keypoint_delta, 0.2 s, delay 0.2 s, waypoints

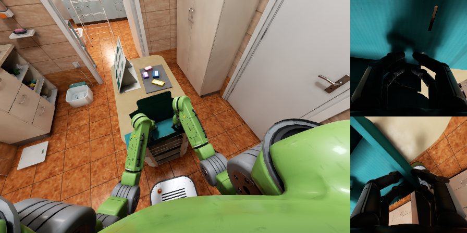R 33 689 352, 0 100 0, 96 0 -28, 9, tips 18 -13 142, 18 12 143, -18 14 143, -18 -8 141. L -172 711 368, -6 92 38, -91 11 -40, 14, tips 18 15 147, 18 -15 146, -18 -16 147, -18 14 146. Base. Head -14 57. Camera 1602, 0 84 54, 100 0 0

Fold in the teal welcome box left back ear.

R500500500508500498492500503t501519489i499473484m499473485r499522488 L473500473493500498506498504t500506500i500495500m500494500r500507500 B500500500
